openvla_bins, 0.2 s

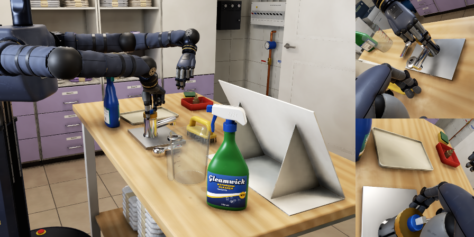R -106 -21 1413, 0 96 29, 18 -29 94, 50, tips 14 13 124, 24 78 125, 6 77 125, -10 41 66, -21 39 59. L 19 -145 1589, 0 96 30, 25 -29 92, 38, tips 15 -21 124, 24 -73 126, 6 -73 125, -10 -40 66, -22 -39 60. Base. Camera 1382, 0 -96 -30

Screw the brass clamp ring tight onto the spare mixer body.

128 128 128 128 128 128 86 128 138 126 127 122 128 128 124 127 128 128 127 129 128 127 128 128 128 128 128 128 100 128 128 128 128 128 128 128 128 128 128 128 128 128 128 128 128 128 128
